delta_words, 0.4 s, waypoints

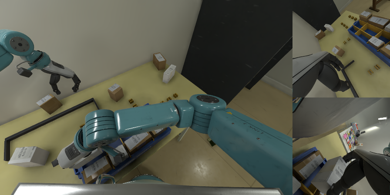R -224 439 105, -24 91 33, -82 0 -57, 96, tips 14 -9 124, 21 103 125, 4 101 126. L -352 394 350, -27 94 -22, -73 -34 -59, 46, tips 15 -16 124, 21 -77 125, 4 -77 125. Base. Head 1 52. Camera 611, 0 79 62, 100 0 0

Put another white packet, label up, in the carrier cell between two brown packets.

R right 2 down 37 close 15t500516503i500491502m500493500 L right 0 open 1t500500500i500500500m500500500 B500500500 E499500
